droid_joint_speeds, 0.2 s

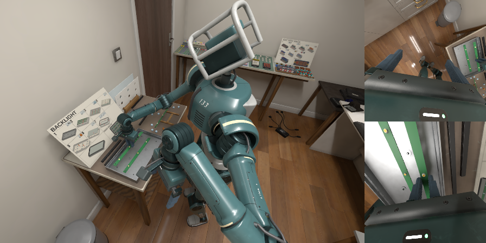R joints 41 17 -49 82 40 -99 -17, 485 -115 51, 0 0 -100, 87 -50 0, 17. L joints 110 84 -75 136 -76 109 -104, 303 330 385, 22 9 -97, 38 -92 0, 110. Torso joints 489. Base. Camera 297 562 884, -13 -71 -69, -99 13 5

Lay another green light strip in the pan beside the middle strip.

[-0.06, -0.02, -0.04, -0.13, -0.05, 0.15, -0.05, 0.88, 0.00, 0.00, 0.00, 0.00, 0.00, 0.00, 0.00, 0.00, 0.000, 0.000, 0.000, 0.00]
